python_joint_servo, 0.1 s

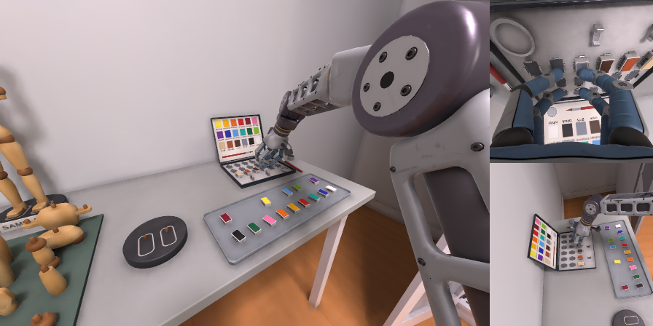R joints -22 32 72 18 56 -121, 927 335 36, 23 37 -90, -73 68 10, 23, tips 18 -20 146, 18 19 142, -18 20 147, -18 -20 146. Torso joints 27. Base. Head 18 24. Camera 299 219 304, 87 29 -40, 31 -95 0
arm.servo_j([-0.389, 0.565, 1.251, 0.317, 0.974, -2.111])
arm.gripper.move(0.023)
arm.move_thumb(0.018, -0.020, 0.146)
arm.move_index(0.018, 0.019, 0.142)
arm.move_middle(-0.018, 0.020, 0.147)
arm.move_ring(-0.018, -0.020, 0.146)
torso.move(0.027)
base.move(0.000, 0.000, 0.000)
head.move(0.318, 0.413)

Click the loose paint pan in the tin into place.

arm.servo_j([-0.392, 0.575, 1.279, 0.309, 0.937, -2.121])
arm.gripper.move(0.026)
arm.move_index(0.018, 0.022, 0.149)
arm.move_ring(-0.018, -0.021, 0.146)
